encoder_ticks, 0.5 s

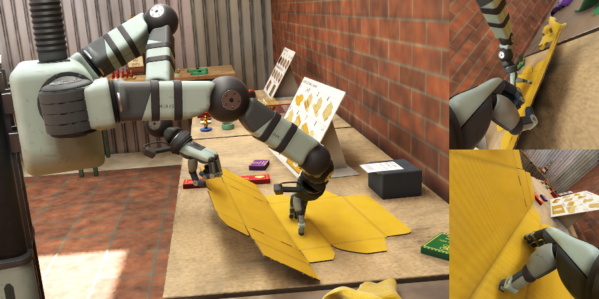R joints 93 4 -6 50 -54 -28 -46, 559 -101 13, -10 7 -99, 23 97 4, 81, tips 13 -11 102, 18 89 104, 4 90 105, -11 90 102. L joints 121 4 46 136 28 51 -16, 368 -26 118, 17 -12 -98, -77 61 -21, 0, tips 15 -24 90, 17 -28 64, 5 -36 62, -9 -34 56. Torso joints 743. Base. Camera 56 -1273 537, 26 93 -25, 95 -29 -7
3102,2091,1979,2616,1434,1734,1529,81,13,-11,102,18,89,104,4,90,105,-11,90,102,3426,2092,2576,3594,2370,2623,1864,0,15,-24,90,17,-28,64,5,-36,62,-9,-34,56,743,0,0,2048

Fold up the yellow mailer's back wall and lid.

3069,2093,1990,2585,1447,1711,1539,73,13,-5,103,18,89,104,3,81,108,-11,90,102,3280,1986,2451,3572,2249,2806,1813,0,14,-24,90,17,-28,64,5,-36,62,-9,-34,56,742,0,0,2048
